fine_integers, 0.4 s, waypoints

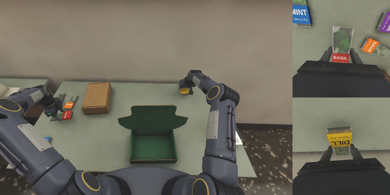R 757 -294 865, 42 2 -91, -6 100 0, 58. L 498 560 870, 0 0 -100, 99 16 0, 58. Base. Head 0 50. Camera 51 2 1588, 64 0 -77, 0 -100 0
75709,-29417,86523,-795,27070,145,5761,49823,55968,87003,20342,23918,12,5754,0,0,0,15,8722

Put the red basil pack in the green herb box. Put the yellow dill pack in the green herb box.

66233,-31889,93779,-478,27599,119,5620,46751,48902,93888,14553,27771,-42,5586,-17,-7,-1,13,8724
